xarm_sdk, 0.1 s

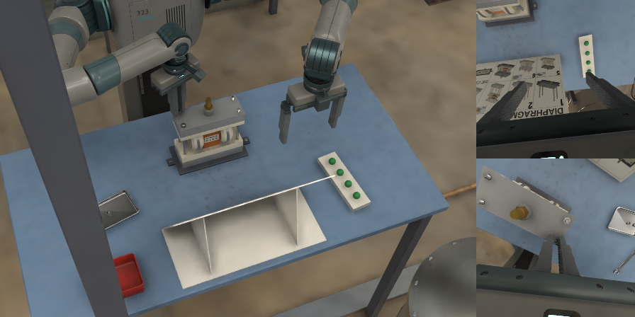R 432 -61 1087, 0 0 -100, 31 -95 0, 12. L 700 195 1191, 0 0 -100, 0 100 0, 128. Base. Camera 1532 -394 2420, -53 26 -81, 39 92 3
right.set_servo_cartesian([431.5, -60.6, 1087.0, 179.9, 0.3, 18.3])
right.set_gripper_position(80)
left.set_servo_cartesian([700.3, 195.3, 1191.1, 180.0, -0.1, -179.9])
left.set_gripper_position(850)
base.move(0.0, 0.0, 0.0)

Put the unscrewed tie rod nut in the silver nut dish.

right.set_servo_cartesian([443.4, -82.3, 1104.8, 179.7, 0.2, 7.8])
right.set_gripper_position(40)
left.set_servo_cartesian([700.3, 195.8, 1191.0, 180.0, -0.1, -179.9])
base.move(-0.1, -0.2, 0.0)
